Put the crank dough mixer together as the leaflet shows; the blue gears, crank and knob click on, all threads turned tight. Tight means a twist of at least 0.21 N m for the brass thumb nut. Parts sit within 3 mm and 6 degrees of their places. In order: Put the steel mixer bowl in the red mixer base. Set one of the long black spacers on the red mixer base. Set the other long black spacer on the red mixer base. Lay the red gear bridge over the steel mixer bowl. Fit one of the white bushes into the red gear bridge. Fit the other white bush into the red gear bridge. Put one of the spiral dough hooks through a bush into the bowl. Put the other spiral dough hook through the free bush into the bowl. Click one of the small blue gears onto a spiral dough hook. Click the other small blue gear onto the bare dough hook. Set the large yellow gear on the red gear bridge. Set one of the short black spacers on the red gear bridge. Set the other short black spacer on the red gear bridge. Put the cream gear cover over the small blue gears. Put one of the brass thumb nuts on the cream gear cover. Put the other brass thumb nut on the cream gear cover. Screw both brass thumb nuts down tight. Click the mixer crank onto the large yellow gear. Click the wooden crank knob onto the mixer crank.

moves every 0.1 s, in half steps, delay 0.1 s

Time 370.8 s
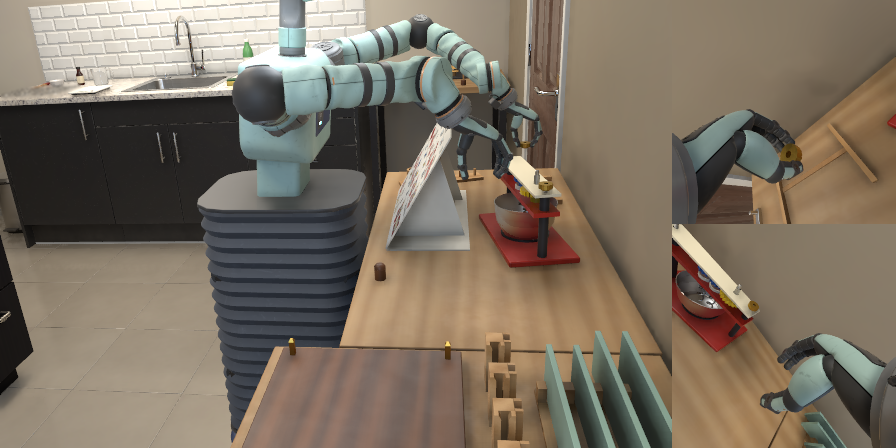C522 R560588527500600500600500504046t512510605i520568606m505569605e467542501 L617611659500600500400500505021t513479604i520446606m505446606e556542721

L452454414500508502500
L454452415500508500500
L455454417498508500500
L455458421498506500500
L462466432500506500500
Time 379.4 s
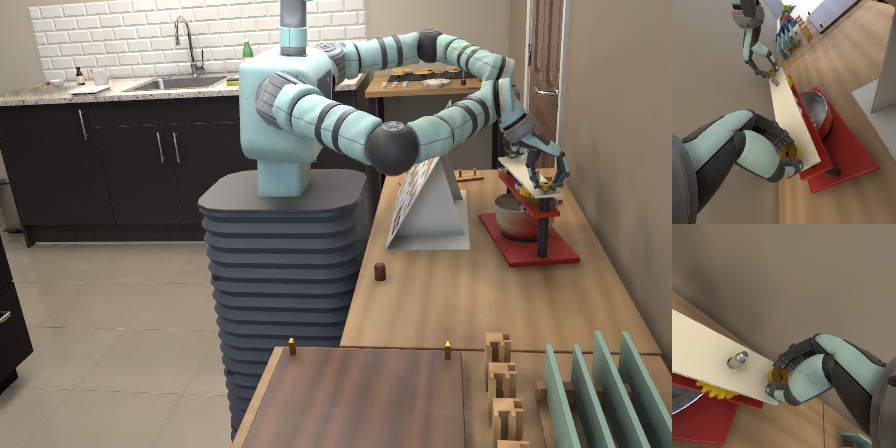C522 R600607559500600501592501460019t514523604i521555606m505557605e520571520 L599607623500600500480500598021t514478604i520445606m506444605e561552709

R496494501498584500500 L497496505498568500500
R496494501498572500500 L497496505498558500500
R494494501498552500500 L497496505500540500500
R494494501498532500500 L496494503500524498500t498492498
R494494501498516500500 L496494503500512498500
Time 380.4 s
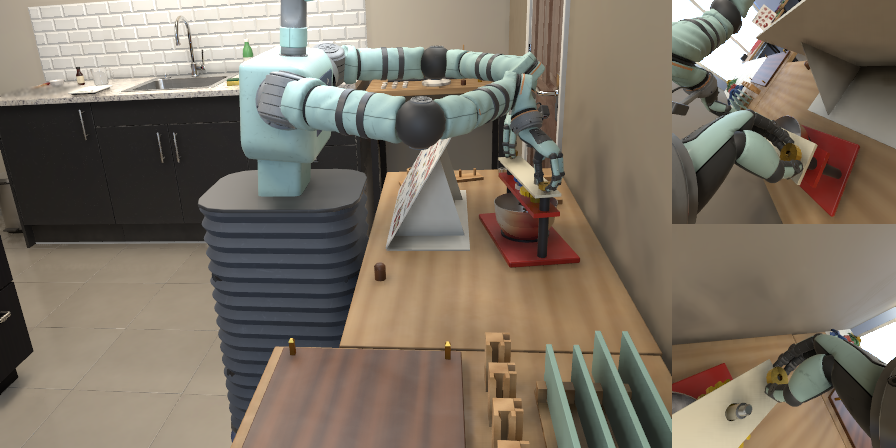C522 R600607559500600500537500407019t514523604i521554605m505556605e532565534 L599607623500600500540500592021t513478604i519446605m506445605e563561699

hold
Rt499508498i498495498m500496498 Lt498492498i500507498m500505498
R494494501500496500500t500504499i499498499m500498499 L499496504500496500500t499497499i500503499m500502499
R494494501500490500500t501500500i500501500m500501500 L499496504500490500500t500501500i500499500m500499500
R494494501500476500500t500499500m500501500 L499496504500474500500i499499500m500499500
R495496503500462500500t499498500i500502500m500502500 L497496505500456500500t500502500i499499500m500499500
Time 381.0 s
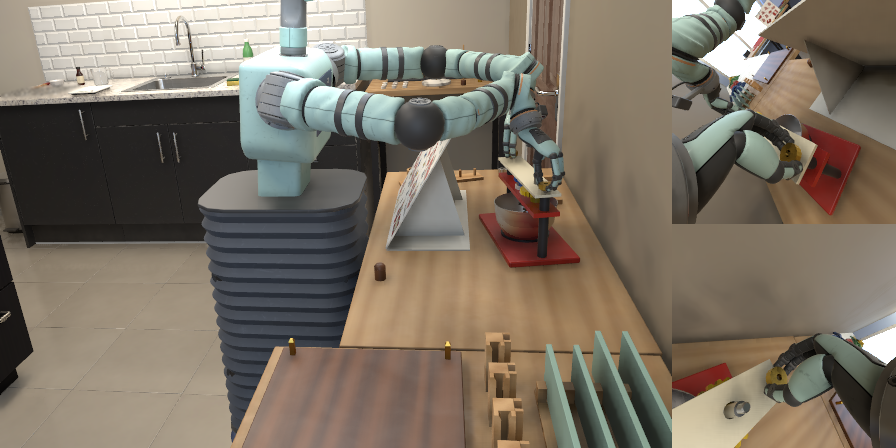C522 R600607559500600500542500409022t515521604i521555605m505556605e532565533 L599607623500600500534500594023t513479604i520444605m506443605e563561700

R496496501500442500500t499498500i500502500m500503500 L499496504502434500500t500503500i499498500m500499500
R498496500500422500500t499495500i500504500m500505500 L500496502502414500500t500505500i499496500m500496500
R498498502500412500500t499495500i500507499m500505500 L498496502500404498500i500493499m500495499
R498498500500410500500i499507499 L496496501498400498500e491420508
R498496500502410500500t499498500i499504500 L496496501498400500500i501497500
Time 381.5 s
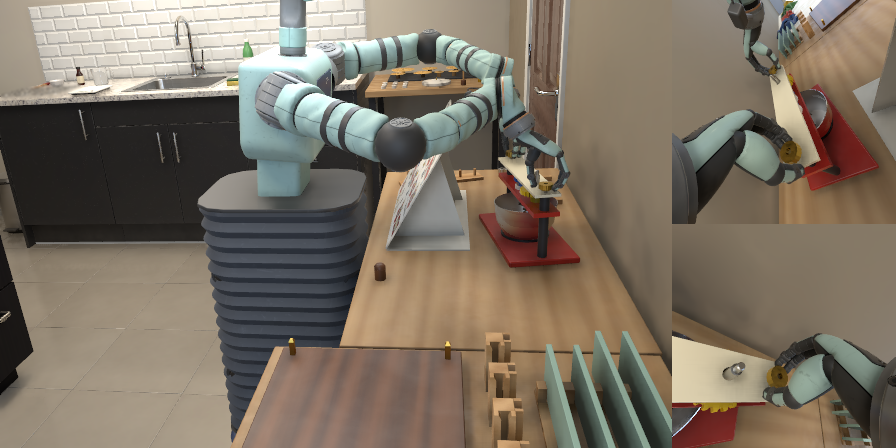C522 R599607559499600499589500454032t514516604i521562605m505562605e523571523 L599607623500600501462499592033t513483604i519438605m506438605e561551710

R496496501502410500500i499500500 L496496499500400500500
R498498498502408500500 L498496498500396498500
R500498498502406500500i500499500 L500496500500394498500m500501500
R500496500502406500500 L500496502500394500500
R498496502502406500500 L500496502502394500500
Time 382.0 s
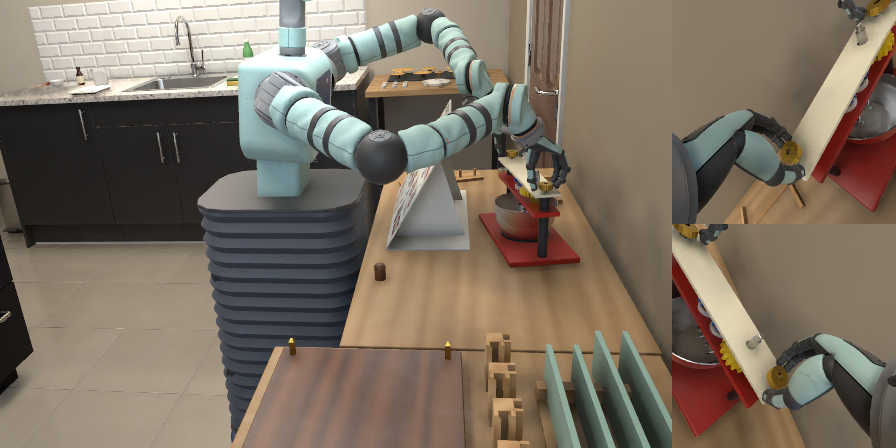C522 R599607558500600499592501539035t513515604i520563605m505563605e514575516 L599607623499600500402499521035t513484604i520436605m506436605e561537699

R498496502500412500500 L498496500502402498500
R498496502500422498500 L496496501502412498500
R497496505500440498500 L496496503502432500500
R497496505500460500500 L496496501502458502500
R496496503500480500500 L496496501500478500500
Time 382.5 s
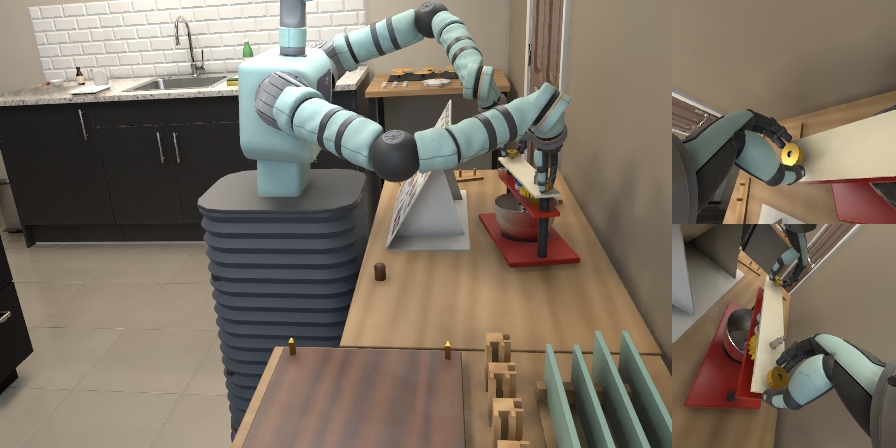C522 R600607558500600500548499588035t513515604i520563605m505563605e520576522 L599607623500600500414500449035t513484604i520437605m506437605e558531676

L495498503
R498496502498498500500 L495498503500498500500
hold
hold
Li500501500
R496496503500502500500t500505500i500495500m500495500 L498498502500502500500t500496501i500506500m500504501
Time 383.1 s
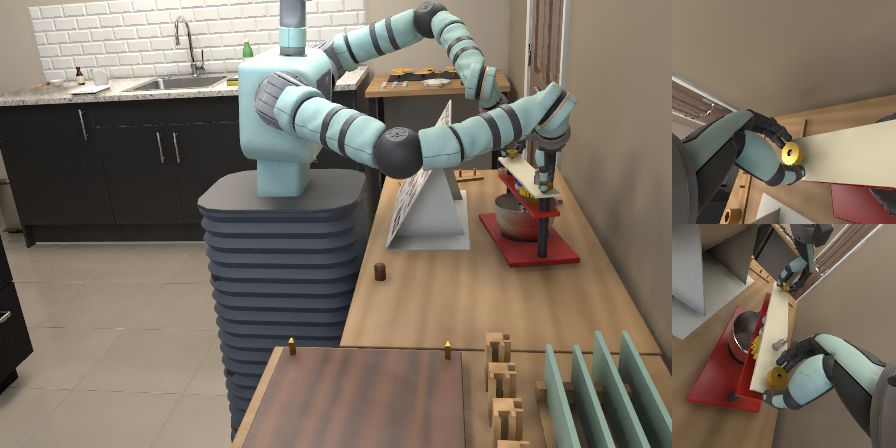C522 R600607559500600500539500592035t513515604i520563605m505563605e522575524 L599607623500600500420500440035t513484604i520437605m506437605e558531673

R496496503500504500500 L498498502500504500500
R496496503500506500500t500505500 L498496502500506500500t500496500i500506500m500505500
R498498502500510500500t500504500i500495500m500495500 L498496502500510500500t500494500i500506500m500506500
R498498502500524498500t500504500i500495500m500495500 L496498503500526500500t500494500i500506500m500506500
R496496503500542498500t500504500m500501500 L496498503500546500500t500498500i500501500m500505500
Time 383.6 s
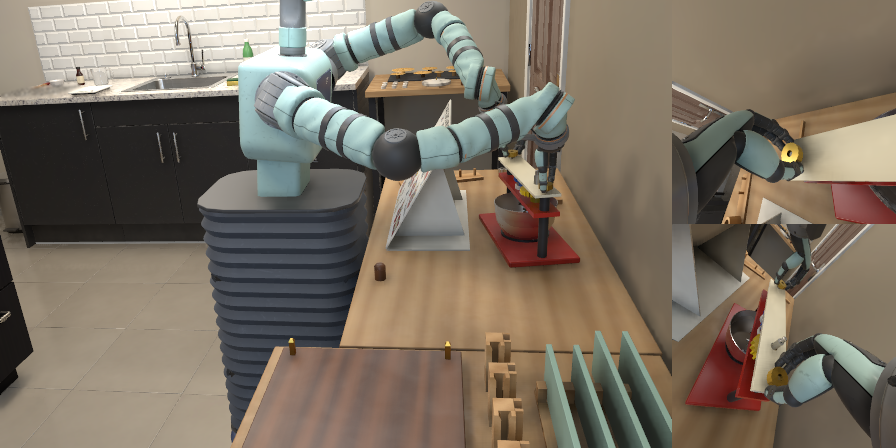C522 R600607559500600500546500589024t513521604i520557605m505557605e521576523 L599607623500600500415500447024t513479605i520444606m506443605e558531674

R496496501498564500500t500502500i500501500m500501500 L496498503498570502500t500497499i499503499m500501499
R498496500500580500500t500503499i499498499m500497498 L496498503498590502500t499493497i499504498m499502498e514520589
R498496502500588500500t501506498i499496499m500492498e480494482 L499498504500600500500t499489497i499507498m499504498
R496498503500592500500t501509497i499493498m500492497 L498496502500604500500t499489497
R496496503500594500500t502509498 L498496502498604500500
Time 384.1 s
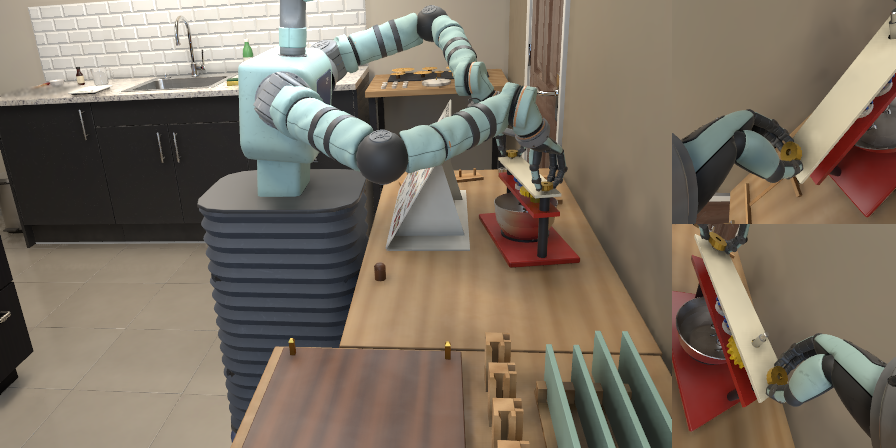C522 R600607559499600500592501539021t512523604i520557605m506557605e514574516 L599607623499600501402499521021t514478604i520444605m505445605e561535694

R496496503500596500500m499494498 L497496505498604500500m500505498
R496496503500592498500 L497496505498602500500
R496496503500588498500 L498496502498600500500e502562530
R496496503498590500500t502509498m500496499 L498496502498600500500
R496496503498594502500 L498496502498602502500
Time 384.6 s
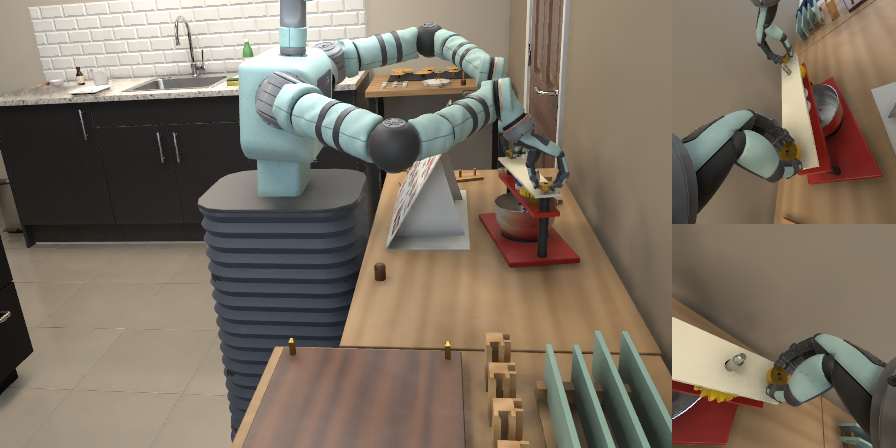C522 R600607559500600501589500455020t513523604i520556605m505555605e519571520 L599607623501600502462499592021t513477604i521444606m505444605e561547710

R498496502498586500500 L496496501498596502500
R498496500498574500500 L496496501496584503500
R496494501498556500500 L496496501498562500500
R496494501498536500500 L496496501500540500500
R496494501500518500500t502508498m500497499 L494496501500520500500t499494499i499506499m501504499
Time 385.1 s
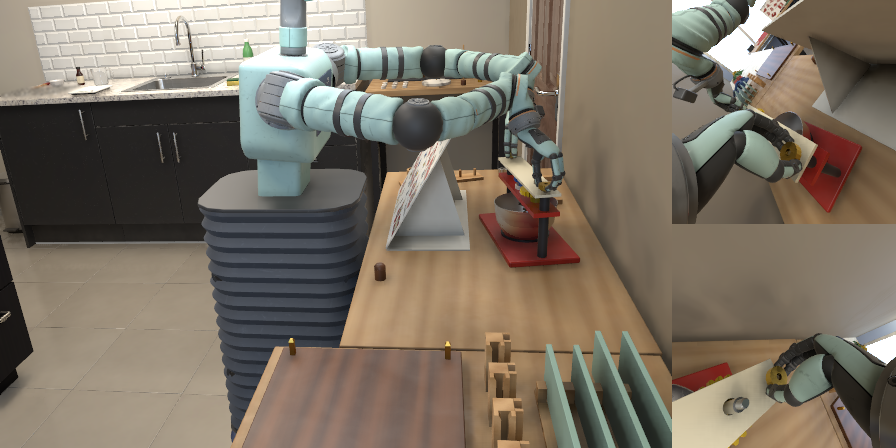C522 R600607559500600499541500409020t513522604i520556605m505555605e531565532 L599607623500600500535500594021t513477604i520444606m505444605e563561701

Rt502506499i499496500m500498500
L496496503t500493498i499506498
Ri499496499 Lt501491498m500505498
Rt501507498m500498499 Lt502490498i499506498m500506498
hold
R496496503500498500500t501504499i499498499m500499499 L496496503500498500500t501494499i499504499m500503499
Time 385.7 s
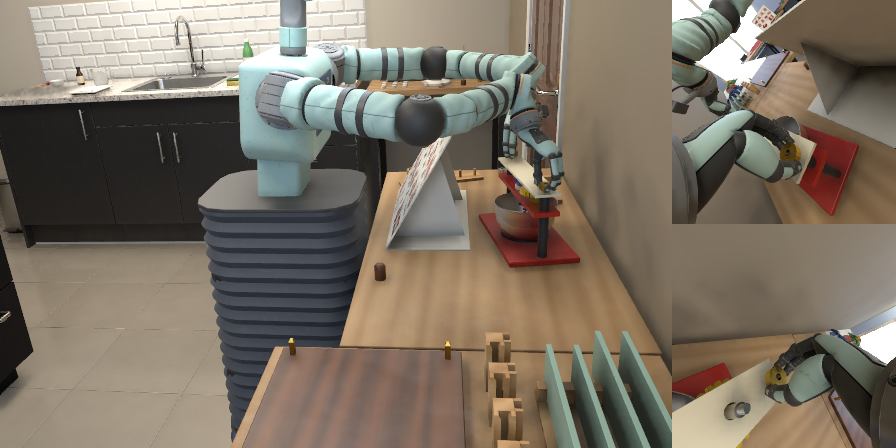C522 R600607559500600500537500407021t513522604i520556605m505555605e532564533 L599607623500600500540500592021t512478604i520445605m506444605e563561699

R496496503500494500500t500501500i500499500m500499500 L496496503500492500500t500499500i500501500m500501500
R496496501500484500500t500499500i500501500m500501500 L496496503500482500500t500501500i500499500m500499500
R496496501500470500500t500498500i500501500m500502500 L496496503500466500500t500502500i500498500m500498500
R498496502500452500500t500497500i500502500m500503500 L498496502500446500500t500502500i500498500m500498500
R498496502500432500500t500497500i500503500m500503500 L498498502502424500500t500503500i500497500m500498500
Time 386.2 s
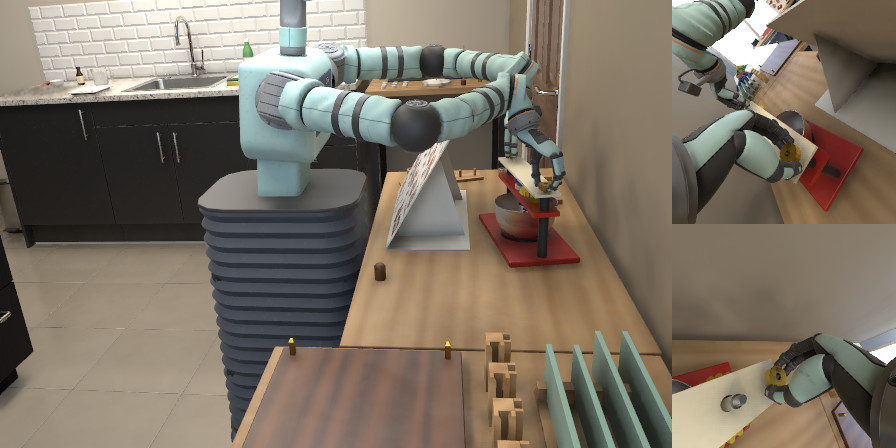C522 R599607559500600500553500415024t513520604i520558605m505557605e530566531 L599607623500600500521500598025t512479604i521443606m506441606e563560702

R496498501500418500500t500495500i500506500m500507500 L498498500502408500500t500505500i500494500m500495500
R496498501500410500500m500505500 L498496500500400498500t501504500i499494499m499495499e493426516
R498496500500410500500i500503500 L496496501498400498500t501503500m500497500
R498496498502410500500t500499500 L496496501498400500500i499499500
R498498498502408500500 L498496500500400500500m500501500
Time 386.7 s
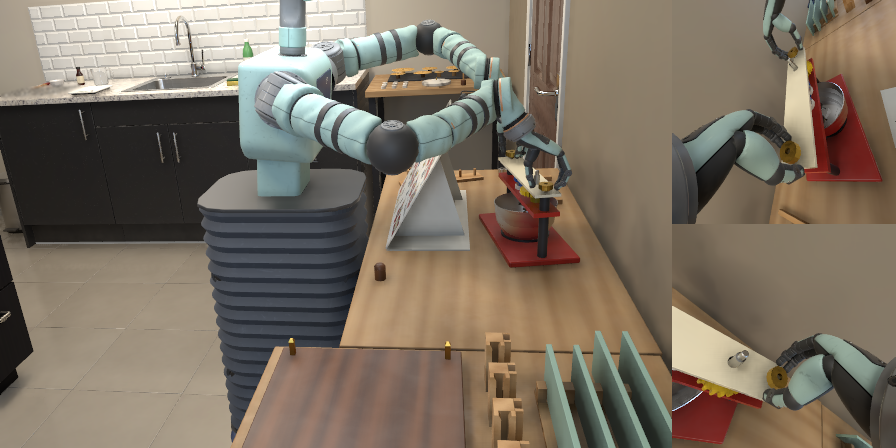C522 R599607559499600499598500478035t513516604i520564605m505563605e519572520 L599607623500600501437499578035t512484604i520436605m506436605e561545709

R498498500502408500500 L500496500500396498500
R498498500502406500500 L502496500500394498500i500501500
R498498500502406500500 L500496500502394498500
R498498502500408500500 L498496500502396500500e493468395
R498496502500416500500 L498494500502406500500
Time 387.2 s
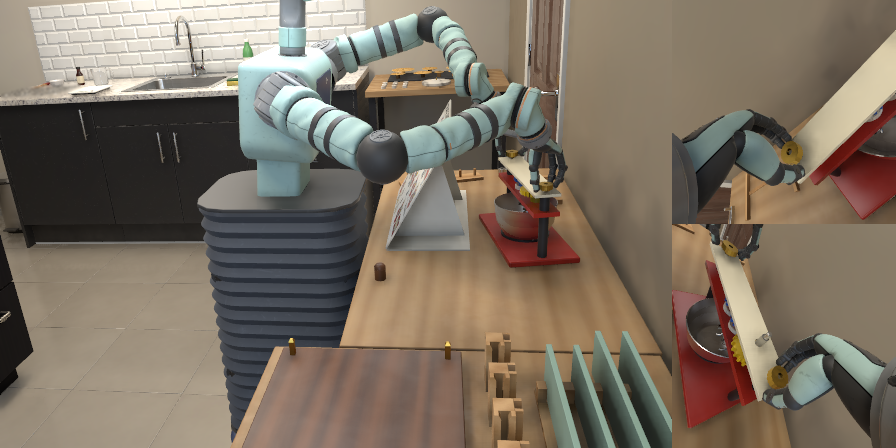C522 R599607559500600500579500562035t513515604i520563605m505563605e514575516 L599607623499600500400499491035t512484604i520437605m505437605e561535692

R498496502500430500500 L498494502502422500500
R499496504500450498500 L496496503502444500500
R497496505500470498500 L496498503502466500500
L496496501500486500500
R496496503498496500500
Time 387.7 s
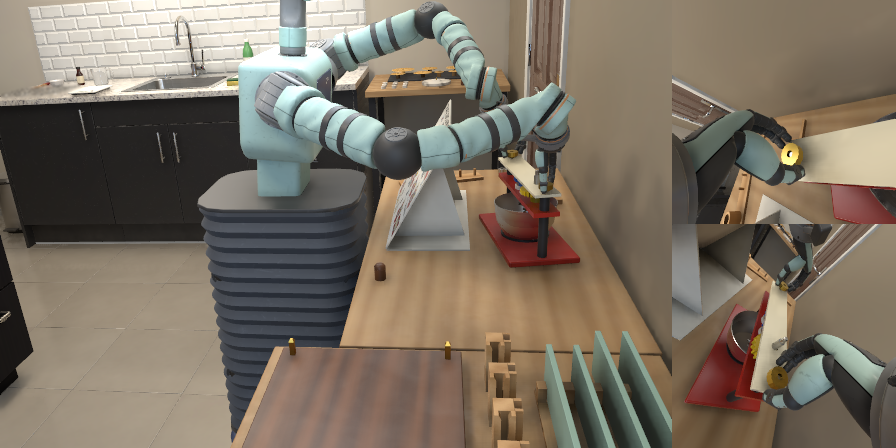C522 R600607559501600501540499592035t513515604i520563605m505563605e522575523 L599607623500600500420500441035t512484604i520437605m505437605e558531674

hold
hold
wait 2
L497498505
hold
hold
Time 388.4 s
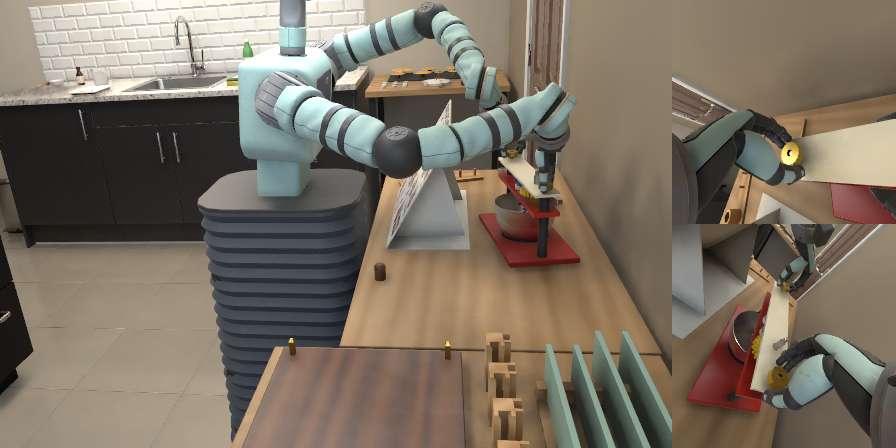C522 R599607558500600500539500592035t513515604i520563605m505563605e522575523 L599607623500600500420500441035t512484604i520437605m505437605e558531673

Ri500499500m500499500 Lt500499500m500501500
R498496502500502500500t500505500i500495500m500495500 Lt500495500i500505500m500505500
R498496502500504500500 L498498502500504500500
R498496502500506500500i500495500m500495500 L498498502500506500500t500495500i500505500m500505500
R496496503500510500500t500504500i500495500m500495500 L498496502500510500500t500496500i500505500m500505500
R496496503500524500500t500504500i500495500m500495500 L498496502500526500500t500501500i500505500m500505500
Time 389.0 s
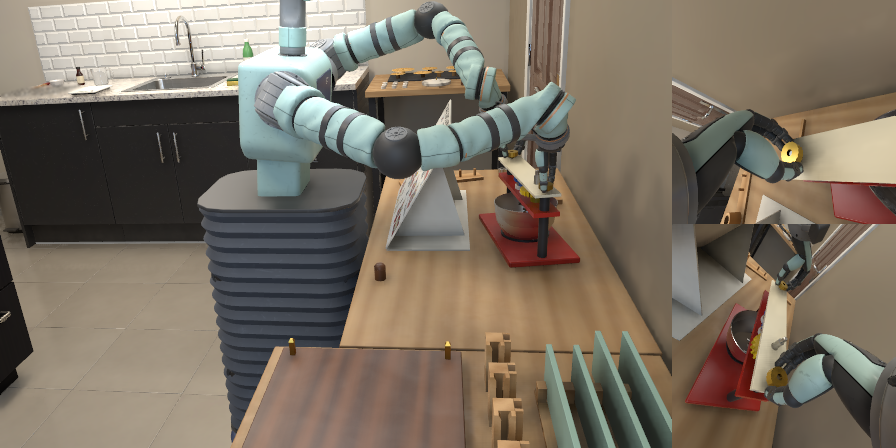C522 R600607559500600500543500590026t513520604i520558605m505558605e522575523 L599607623500600500418500443025t513480605i520442605m505442605e558531674

R498496502500542500500i500495500m501500500 L499498504500546500500t500501500i500505500m500505500
R498496502500562500500t500501500i500499500m500499500 L496498503500570500500t500497499i500501499m500501499
R496498503500580500500t501505499i499497499m500497498e470500473 L496498503498590500500t500491498i500502499m500501499
R496498501500590500500t501508498i499496499m500494498 L496498503498600500500t501487497i499503498m500502498
R498496500500592500500t501510497i499495498 L496498503498602500500i499506498m500505498
